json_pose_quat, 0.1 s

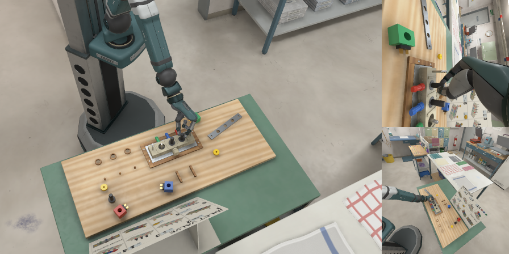R 540 -303 87, 10 -56 -82, 99 7 7, 3, tips 15 32 124, 16 56 126, 7 45 63. Base. Camera 791 -979 1264, -17 51 -84, 90 44 8
{"arm": {"position": [0.540, -0.303, 0.087], "rotation": [0.239, 0.657, 0.693, -0.178], "gripper": 0.003, "thumb": [0.015, 0.032, 0.124], "index": [0.016, 0.056, 0.126], "middle": [0.007, 0.045, 0.063]}, "base": [0.000, 0.000, 0.000]}

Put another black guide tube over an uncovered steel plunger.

{"arm": {"position": [0.540, -0.303, 0.086], "rotation": [0.239, 0.657, 0.692, -0.179], "gripper": 0.000, "thumb": [0.014, 0.032, 0.124], "index": [0.016, 0.055, 0.126], "middle": [0.007, 0.045, 0.062]}}
